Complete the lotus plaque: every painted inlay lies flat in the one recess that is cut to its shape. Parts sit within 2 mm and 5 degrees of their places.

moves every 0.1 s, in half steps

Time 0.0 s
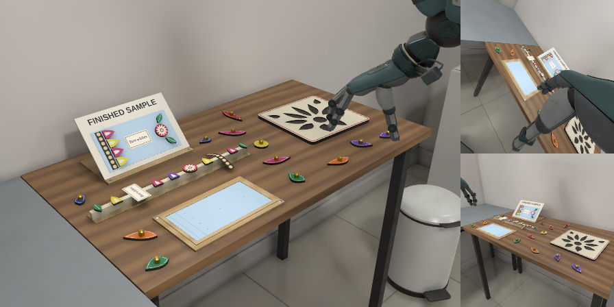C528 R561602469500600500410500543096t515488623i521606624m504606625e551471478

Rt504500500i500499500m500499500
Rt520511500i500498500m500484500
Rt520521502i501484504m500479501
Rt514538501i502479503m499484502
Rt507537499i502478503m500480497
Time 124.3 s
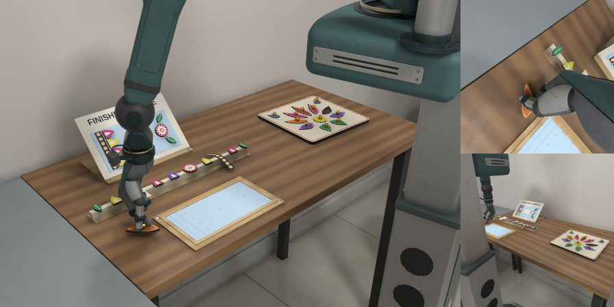C528 R457654472545580460440560553000t545547618i520545620m505540564e489516483

R550452552500516500500
R567468575500522500500
R579486589500528500500
R586498596499532498500
R587500598499534498500
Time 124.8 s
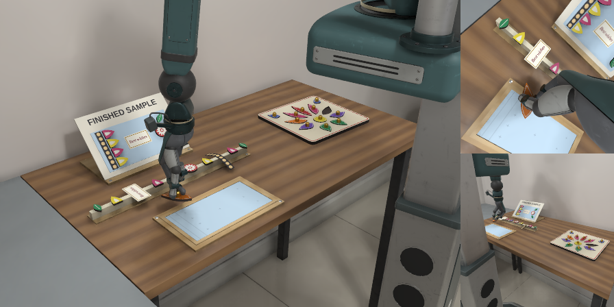C528 R476649492534580451454560565000t545547618i520545620m505540564e491503497

R587500598499538498500
R584500597500540500500
R585500599500544500500
R584500602500546500500
R583500603500550500500
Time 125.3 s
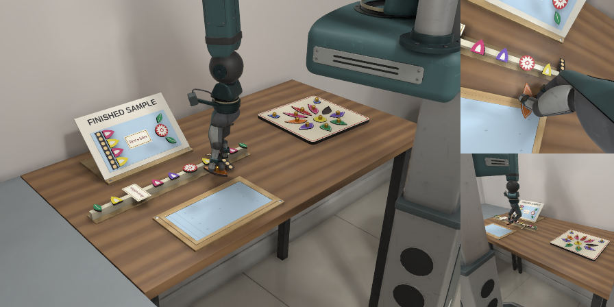C528 R497649518513580441482560578000t545547618i520545620m505540564e498501524

R583502603500552500500
R584502604500554500500
R585502606500554500500
R586500608500554500500
R586500608500554500500
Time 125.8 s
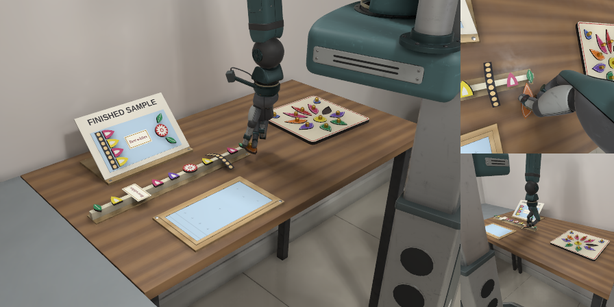C528 R518649545484580442521560577000t545547618i520545620m505540564e519501552

R587500610500554500500
R588502611500552500500
R588502611500550500500
R589502610500548500500
R592500611500544500500
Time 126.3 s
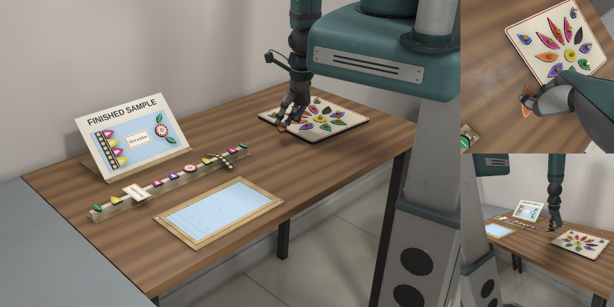C528 R540649574460580455553560560000t545547618i520545620m505540564e548501569

R592500611500540500500
R594500610500538500500
R594500610500536500500
R593500609500532500500
R590502603502530499500
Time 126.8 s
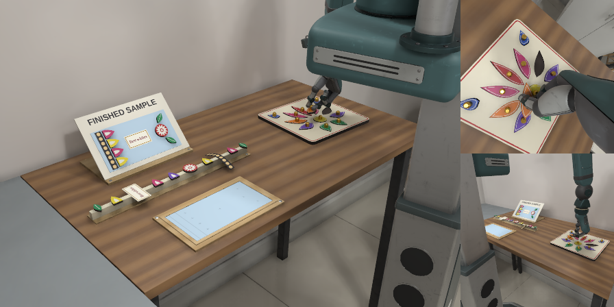C528 R564649602448580469569561539000t545547618i520545620m505540564e572505574

R580508590502524499500
R565516571502518499500
R542520547502512499500
R521518525
R507510508502502499500
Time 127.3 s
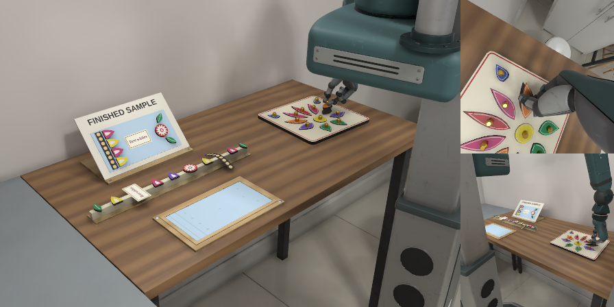C528 R577653616445580476573560531000t545547618i520545620m505540564e582515575

hold
R500500500
hold
R498502501
R498510501500492500500
R497520504500484500500
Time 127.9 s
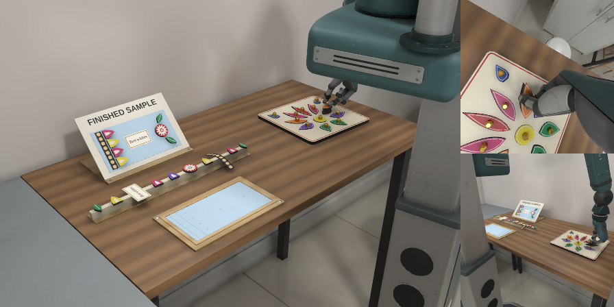C528 R576654616445580476573560533000t545547618i520545620m505540564e582516576

R499522503500488500500
R501518502
R500510500
R499504498
R499502498
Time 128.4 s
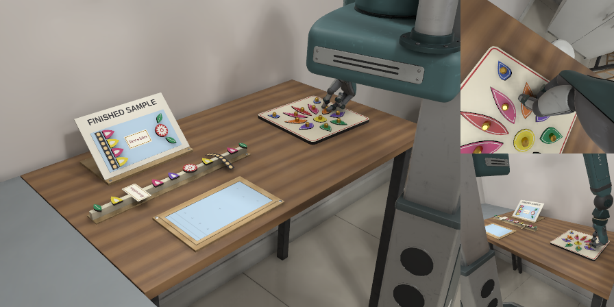C528 R576657617446580473571560536000t545547618i520545620m505540564e582520576

hold
hold
Rt501501500
hold
hold
Rt501500499
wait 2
Rt501500500
R500500500500498500500
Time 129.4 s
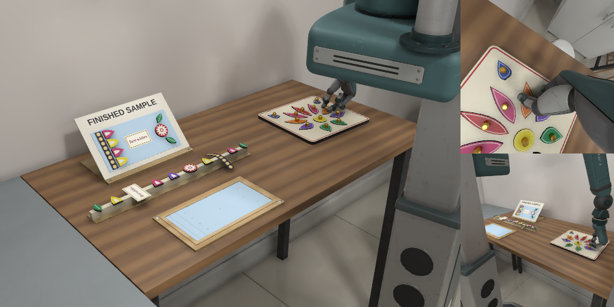C528 R576658616446580473571560536000t548547617i520545619m505540564e582520576

Rt501501500
Rt501501499
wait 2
R500498500t508500497
R499494498
R498482497
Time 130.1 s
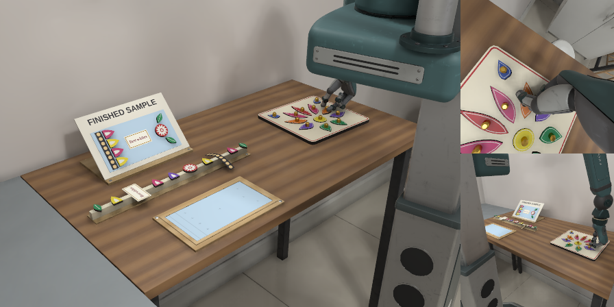C528 R576657616447580472571560537000t555548615i520545619m505540564e582520576

R494466490
R486442476
R477422458
R466406443
R461400435
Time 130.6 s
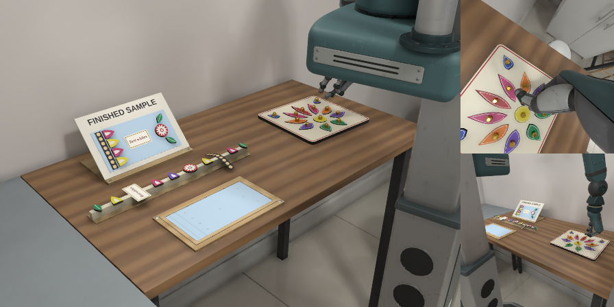C528 R572641608447580473571560537000t557548614i520545619m505540564e579501573

R465402437
R471410448
R481432467
R490454483
R497478495
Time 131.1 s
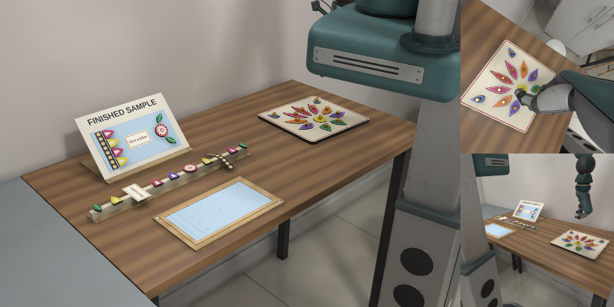C528 R565621597447580473571560537000t557548614i520545619m505540564e574480564

hold
R500500500
hold
hold
hold
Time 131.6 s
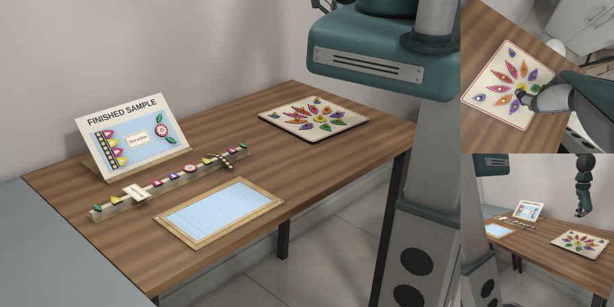C528 R565620597447580472571560537000t557548614i520545619m505540564e574479563

hold
hold
hold
hold
hold
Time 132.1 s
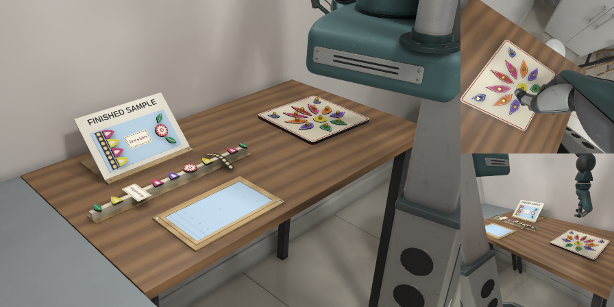C528 R565620597447580472571560537000t557548614i520545619m505540564e574480563

done
